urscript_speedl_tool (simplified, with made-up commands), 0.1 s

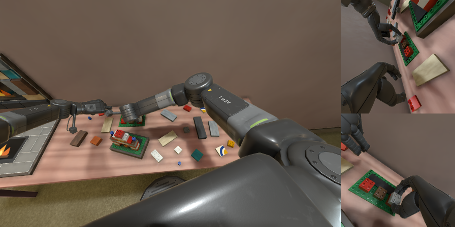R -195 613 412, -1 100 1, -4 -1 100, 26, tips 15 25 124, 23 66 125, 6 66 125, -10 42 56, -22 41 51. L -404 594 445, -13 84 52, -97 1 -25, 43, tips 14 -18 124, 24 -75 125, 7 -76 126, -10 -41 66, -21 -39 60. Base. Head -20 54. Camera 663, 0 81 59, 100 0 0

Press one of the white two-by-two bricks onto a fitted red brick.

right: speedl(in_tool([-0.003, 0.000, 0.029, 0.00, 0.00, 0.00]), a=5)
right: rq_move(226)
right: set_thumb([0.000, 0.000, 0.000])
right: set_index([0.000, 0.000, 0.000])
right: set_middle([0.000, 0.000, 0.000])
right: set_ring([0.000, 0.000, 0.000])
right: set_little([0.000, 0.000, 0.000])
left: speedl(in_tool([0.001, -0.002, -0.004, 0.00, 0.00, 0.00]), a=5)
left: rq_move(141)
left: set_thumb([0.000, 0.000, 0.000])
left: set_index([0.000, 0.000, 0.000])
left: set_middle([0.000, 0.000, 0.000])
left: set_ring([0.000, 0.000, 0.000])
left: set_little([0.000, 0.000, 0.000])
set_base([0.000, 0.000, 0.00])
set_head([0.00, 0.00])
